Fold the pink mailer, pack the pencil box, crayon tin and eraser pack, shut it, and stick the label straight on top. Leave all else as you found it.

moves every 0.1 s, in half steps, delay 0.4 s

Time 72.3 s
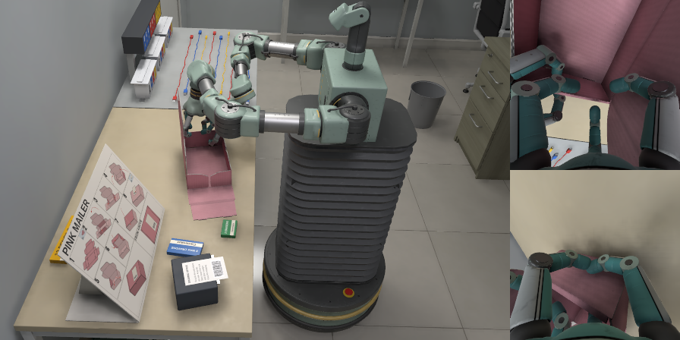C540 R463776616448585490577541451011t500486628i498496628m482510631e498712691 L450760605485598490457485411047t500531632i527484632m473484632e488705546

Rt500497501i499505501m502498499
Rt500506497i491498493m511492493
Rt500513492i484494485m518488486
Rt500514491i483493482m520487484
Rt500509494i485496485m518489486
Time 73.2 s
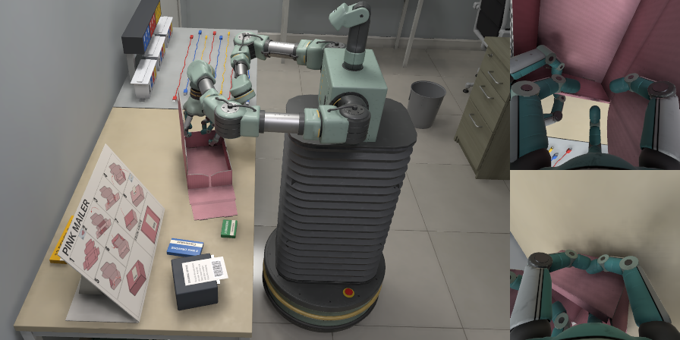C540 R463776616448585490577541451011t500485628i497495628m482510631e498712691 L450760605485598490457485411047t500531632i527484632m473484632e488705546

R503502500i501506502 L501522498
R503504500t500503499i494501497m507495496 L501526498
R501504498t500511493i487495488m515490489 L501524498
R501504498t500515490i482492482m520487484 L501522498
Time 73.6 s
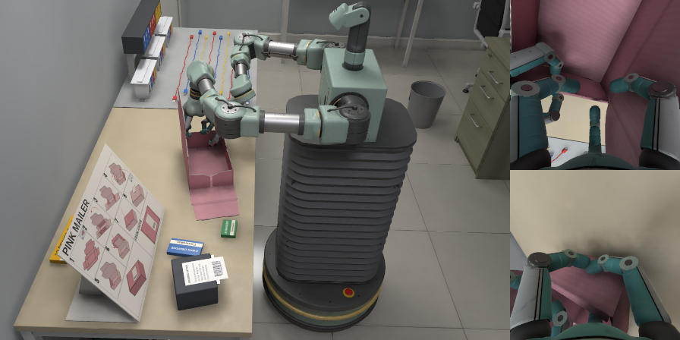C540 R463776616448585490577541451012t500483630i497496628m482511632e498712691 L450760605486598490463485408047t500531632i527484632m473484632e488705547

R501504498t500510493i484495484m518489485 L504522498
R501502498t500505497i489498490m514492490 L504526498m500500502
R501504498t500500499i493502496m509495495 L504530495m500499503
R501506498t500496501i498505500m503498498 L502534494m500497505
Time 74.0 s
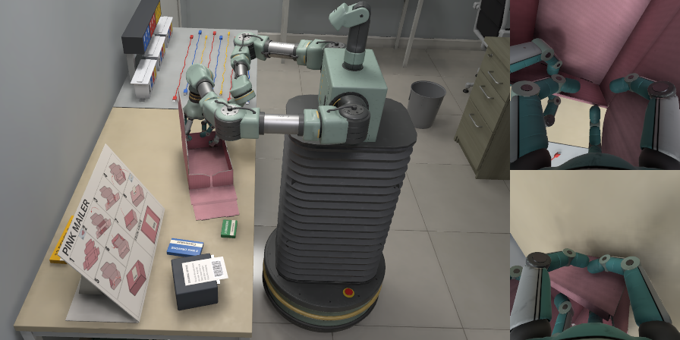C540 R464777617448585490577541451011t500485629i498496629m482511632e498713691 L449764605486598489467485407047t500531632i527484632m473484632e488708547

R501508498t500494503i501507503m501500500 L503538492
R501510498i501507503 L504540491m499495508
Rt500500501i499504501m503498499 L505542489m498493510
Rt500508495i491498493m512494493 Lm497492513
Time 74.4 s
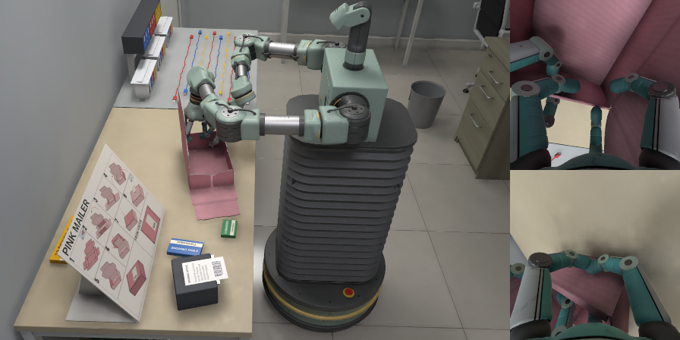C540 R464778617448585490576541451011t500485629i497496628m482510631e498714691 L449766605485598490467485407046t500532632i527484632m473487628e488710547

Rt500515491i484494485m519489486 Lm496491514
Rt500513492i483494484m520489485 Lm495490515
Rt500507496i487497489m517492489 Lm495489516
Rt500502499i491500494m513495493 Lm495488516
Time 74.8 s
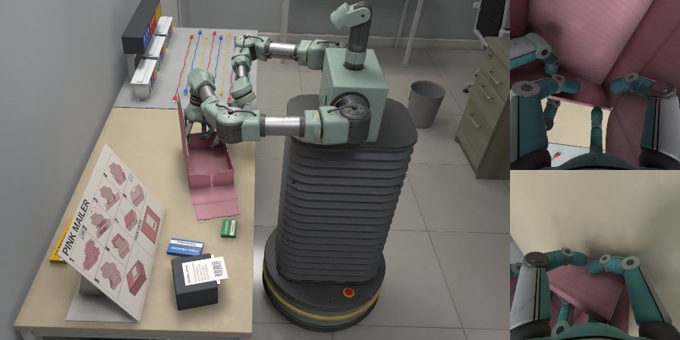C540 R464779617447584490576542451014t500480632i498498629m481511632e498715691 L449767606483598491467486407045t500532632i527484632m474489624e488711547

Rt500498501i496503499m507498497 Lm495487516
Rt500494503i501506503m502501500 Lm495487516
Rt500495502 L508540489m495487516
Rt500497501
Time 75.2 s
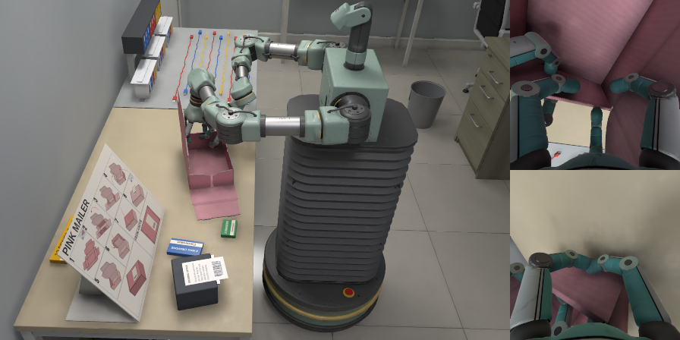C540 R464779617448585490576541451011t500486629i497496628m481509631e498715691 L449767606483598492467486407045t500532632i527484632m475488624e488711547

Rt500505497i494501496m508496495 Lm495486515
Rt500512493i487496488m516491489 Lm494486515
Rt500515491i483494483m520489485
Rt500510494i484495485m520490487 Lm494485515
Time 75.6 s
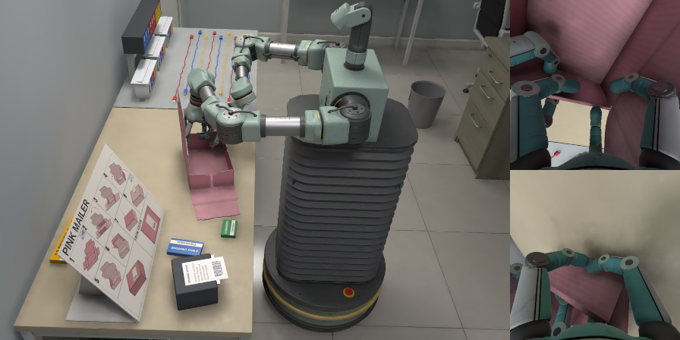C540 R464779617447584490576542451014t500480631i498497629m481510631e498715691 L448767606483598492467487407045t500532632i527484632m476488626e488711547

Rt500505497i488498490m515493491
R498504499t500500499i493501495m510496495 L511546488m493485515
R498506499t500496502i498505500m505499499 L511550488
Rt500494502i501507502m501501500 Lm493485515
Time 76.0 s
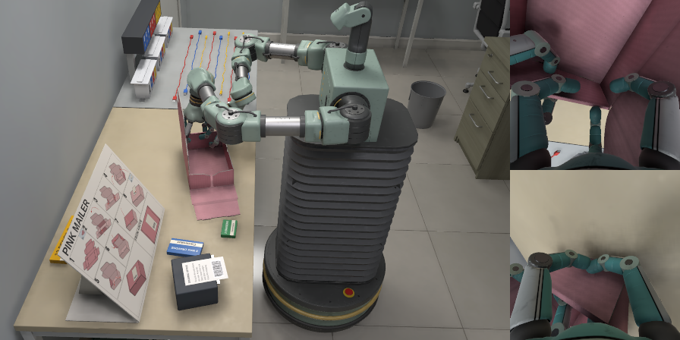C540 R464779617448585490577541451011t500486629i498496628m481509631e498715691 L448767606483598492467487406044t500532632i527484632m476487626e488711547

Lm493484515
Rt500502499i496503499m506498497 L510550490
R500504497t500510495i489497492m514493492
Rt500515491i483493484m520489485
